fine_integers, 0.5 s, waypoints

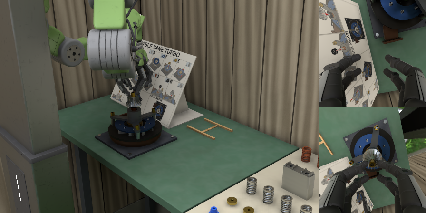R 312 81 191, 0 0 -100, -94 33 0, 19, tips 19 -18 147, 18 17 146, -18 18 147, -18 -17 146. L 436 222 145, 0 0 -100, -97 25 0, 53, tips 18 34 147, 18 -34 147, -18 -34 146, -18 34 147. Base. Camera -534 -1170 773, 56 72 -40, 78 -62 -3
31169,8112,19146,18157,-25638,35,1899,1876,-1754,14688,1842,1745,14648,-1842,1750,14670,-1842,-1725,14626,43619,22248,14497,19234,-24806,-7,5269,1845,3440,14656,1842,-3430,14651,-1842,-3444,14639,-1842,3417,14656,0,0,0

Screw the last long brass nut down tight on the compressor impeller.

29357,7767,19146,28997,-12086,30,1878,1880,-1752,14657,1842,1735,14644,-1842,1773,14598,-1842,-1727,14613,43588,22183,14583,19241,-24815,-28,5224,1845,3448,14654,1842,-3395,14644,-1842,-3404,14668,-1842,3373,14673,-15,20,1
